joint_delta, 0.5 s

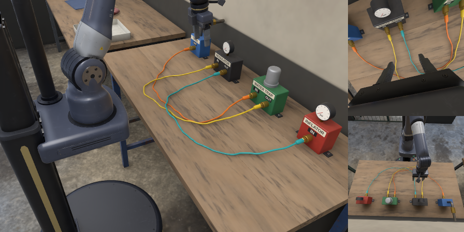R joints -12 29 80 -2 62 13, 546 94 218, 16 0 -99, 0 -100 0, 68. Torso joints 537. Base. Camera -51 -833 673, 36 70 -61, 89 -45 2

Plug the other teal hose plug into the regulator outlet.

R500502497499503500503 B500500500
